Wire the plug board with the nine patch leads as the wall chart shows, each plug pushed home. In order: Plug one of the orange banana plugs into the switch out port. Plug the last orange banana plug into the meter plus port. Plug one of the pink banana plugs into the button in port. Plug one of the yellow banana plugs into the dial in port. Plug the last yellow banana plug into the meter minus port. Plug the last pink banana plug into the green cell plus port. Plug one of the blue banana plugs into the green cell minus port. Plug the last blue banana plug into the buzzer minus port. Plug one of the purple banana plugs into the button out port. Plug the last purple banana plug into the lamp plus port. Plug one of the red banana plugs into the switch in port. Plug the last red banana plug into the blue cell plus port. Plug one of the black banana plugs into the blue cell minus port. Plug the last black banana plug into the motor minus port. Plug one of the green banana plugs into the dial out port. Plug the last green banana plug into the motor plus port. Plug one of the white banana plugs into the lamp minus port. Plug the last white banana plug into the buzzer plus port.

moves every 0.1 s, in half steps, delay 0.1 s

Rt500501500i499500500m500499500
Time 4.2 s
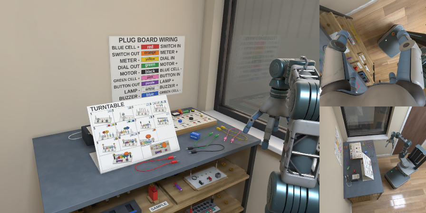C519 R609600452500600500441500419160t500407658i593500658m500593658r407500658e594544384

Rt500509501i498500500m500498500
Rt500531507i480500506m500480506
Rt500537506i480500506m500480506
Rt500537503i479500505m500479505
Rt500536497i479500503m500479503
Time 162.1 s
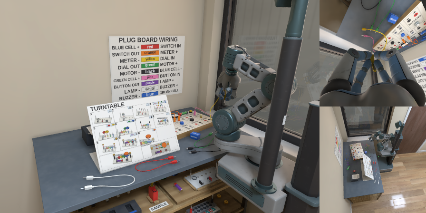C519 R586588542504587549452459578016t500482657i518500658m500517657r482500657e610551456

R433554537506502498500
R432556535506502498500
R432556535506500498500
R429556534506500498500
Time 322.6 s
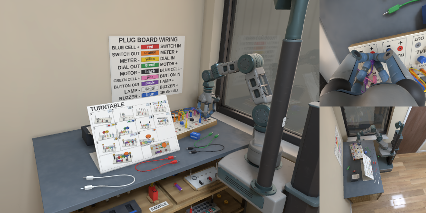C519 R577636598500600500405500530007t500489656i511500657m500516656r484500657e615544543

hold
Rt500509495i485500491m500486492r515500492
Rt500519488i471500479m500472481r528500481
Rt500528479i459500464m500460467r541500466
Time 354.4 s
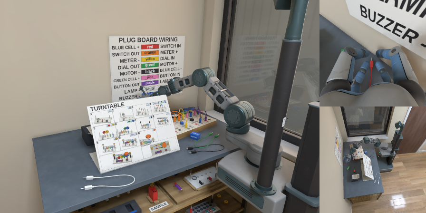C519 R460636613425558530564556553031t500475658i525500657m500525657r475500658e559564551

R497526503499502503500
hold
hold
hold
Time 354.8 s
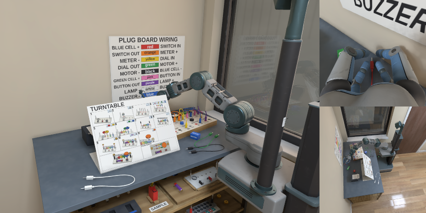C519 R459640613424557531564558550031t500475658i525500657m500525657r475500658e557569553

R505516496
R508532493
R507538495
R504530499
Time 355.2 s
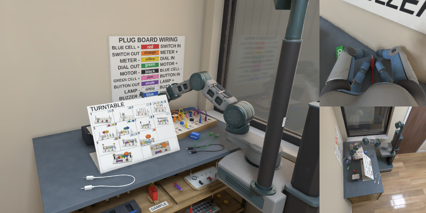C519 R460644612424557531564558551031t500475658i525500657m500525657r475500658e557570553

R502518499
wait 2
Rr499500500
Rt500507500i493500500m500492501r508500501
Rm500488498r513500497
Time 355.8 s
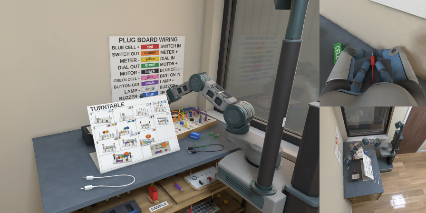C519 R460647612424557531564558551030t500475658i525500657m500525657r476500658e556571554

R500502500m500490498
Rr508500497
Rr506500497
hold
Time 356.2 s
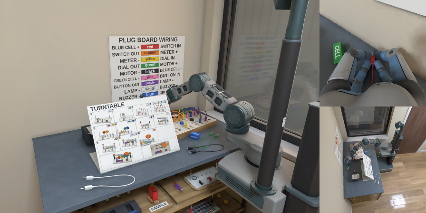C519 R460648612424557531564558551018t500482658i518500657m500519658r482500658e556572554

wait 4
Rm500483492r517500492
Rm500482491r518500491
Rm500483491r517500491
hold
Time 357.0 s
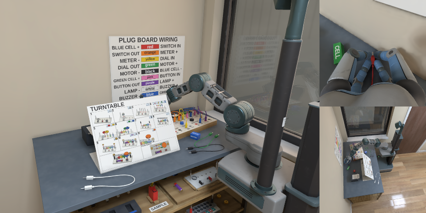C519 R460648612424557531564558551017t500482658i518500657m500518657r483500657e556571554

hold
hold
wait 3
R504476499
R506450494504496499500
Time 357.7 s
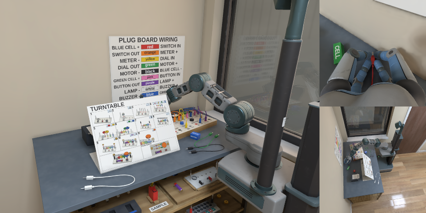C519 R460648612424557531564558551017t500482658i518500657m500518657r483500657e556571554

R512420485519484489500
R518404474537470478500
R522388467549458472500
R527386463556450467500
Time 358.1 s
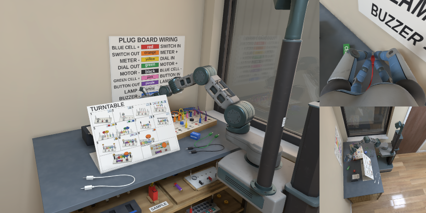C519 R463630608425559530560541569017t500482658i518500657m500518657r483500657e561561550

R534392464559444464500
R541404466562442461500
R546416469562438461500
R551428471560436461500
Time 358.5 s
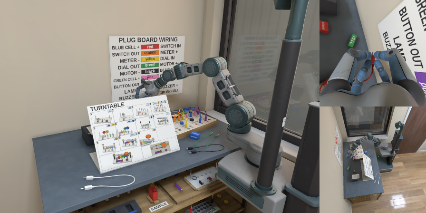C519 R471609601430565529530491595017t500482658i518500657m500518657r483500657e570548541

R556438473559434462500
R558446473557434463500
R558456471555432463500e545482484
R558470471555430463500e544484486
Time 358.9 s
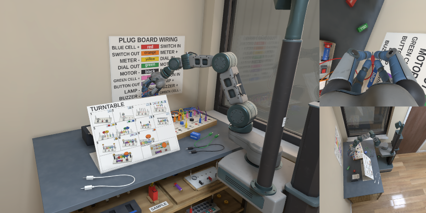C519 R483596595435572526478450584017t500482658i518500657m500518657r483500657e580542535

R557486469554428466500
R555502465552428467500
R552522462552426467500
R552540460551426469500
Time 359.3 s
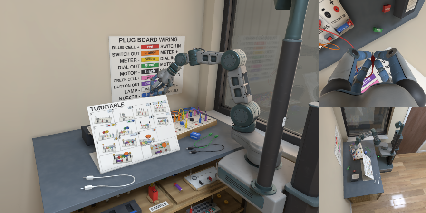C519 R495595588441577523431437536017t500482658i518500657m500518657r483500657e590538531

R552560456551426471500
R550574455547428472500
R540592458539444478500
R529608462528460484500
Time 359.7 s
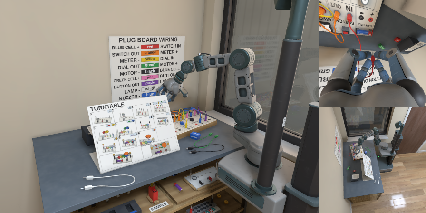C519 R505608579445581521417450474017t500482658i518500657m500518657r483500657e598536526

R520608467517476489500
R512598474511488494500
R507576485
R502552493
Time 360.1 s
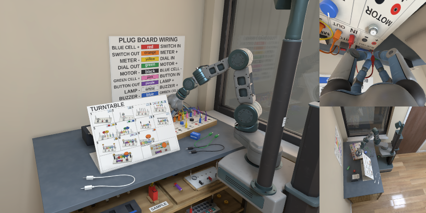C519 R509630573447581523420460455017t500482658i518500657m500518657r483500657e596537526

R502526499
hold
hold
R500498500
hold
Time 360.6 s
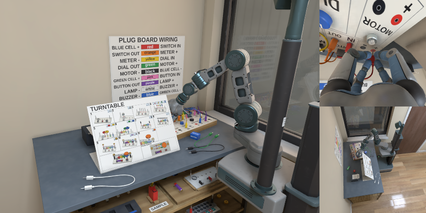C519 R509635572447582523420460456017t500482658i518500657m500518657r483500657e593538528

R500498500499498498500
R500498500497498497500
R500502500
R500506500
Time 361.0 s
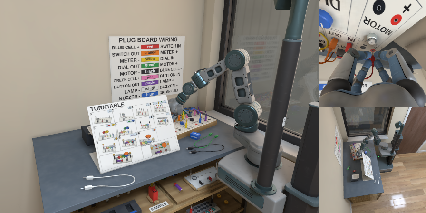C519 R509635572448583522420461456017t500482658i518500657m500518657r483500657e593538528

R500508500
R500508500
R500506500
R499506498
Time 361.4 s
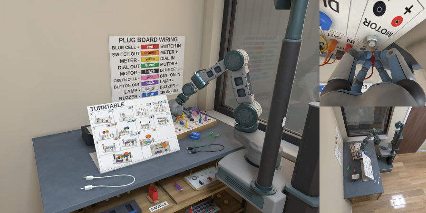C519 R509636572448583521420461456017t500482658i518500657m500518657r483500657e592538529

hold
R500502500
hold
hold
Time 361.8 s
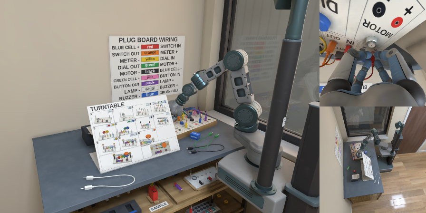C519 R509637572448583521420461456017t500482658i518500657m500518657r483500657e592538529

R500506500
R500510500
R500512500
hold
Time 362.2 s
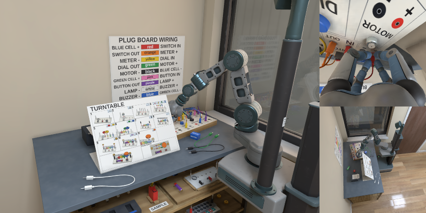C519 R509638572447582521420460455017t500482658i518500657m500518657r483500657e591538529

R500508500
hold
hold
R500504500
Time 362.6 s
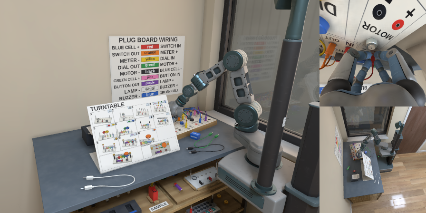C519 R509638572447582522420460455017t500482658i518500657m500518657r483500657e591539530

Rm500488494r512500494
Rm500496498r504500498
Rt500499500i501500500m500501500r499500500
R500502500497502497500t500496500i504500500m500503500r497500500
R498500501494506494500t500494500i506500500m500504500r496500500
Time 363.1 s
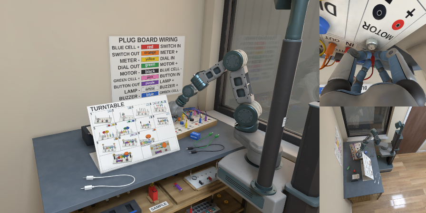C519 R509638572447582521420460455018t500482658i518500657m500520658r481500658e591539530

R492496503485516488500t500494500m500505499r494500499
R491492503479526482500m500505500
R487490505471536472500i502500500m500502500r497500500
R483490506466546465500
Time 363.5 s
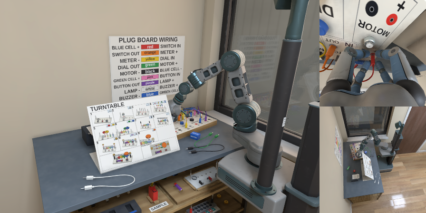C519 R509638572457588518412463468030t500476658i524500657m500525657r476500657e587539530

R481492507467552461500m500499500
R484496508471552460500
R486498507476544464500r501500500
R489502504485534471500
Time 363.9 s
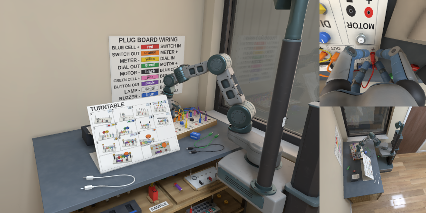C519 R506636573486599506401486508031t500475658i525500657m500525657r475500657e571545533

R494502502494520483500
hold
hold
hold
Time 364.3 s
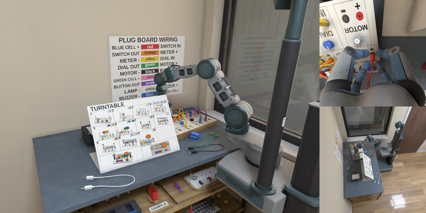C519 R505637574501600500403501525030t500475658i525500657m500525657r476500657e562550535

Rt500505500i495500500m500495500r505500500
hold
R500500500t500505500i495500500r505500500
Rt500505500i495500500m500495500r505500500
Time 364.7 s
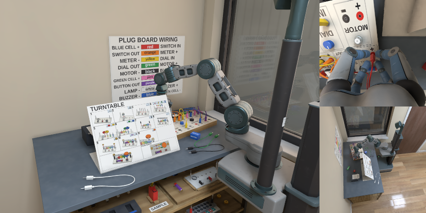C519 R505637574501600500403500525024t500478658i522500658m500522657r479500657e562550535

Rt500505500i495500500m500495500r505500500
Rt500505500i495500500m500495500r505500500
Rt500506500i495500500m500495500r505500500
Rt500506500i495500500m500495500r505500500
